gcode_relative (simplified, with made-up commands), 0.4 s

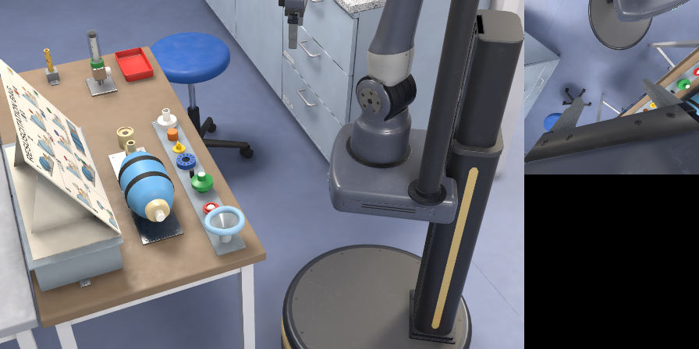R 297 -177 301, 0 0 -100, 0 100 0, 110. Base. Camera 105 1441 1214, 13 -75 -65, -99 -17 -1

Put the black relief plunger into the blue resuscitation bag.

G91 G1 X4.4 Y0.0 Z-1.2 A0.0 B0.3 C0.0 S110.0
M100 (base) 69.5 0.5 0.0
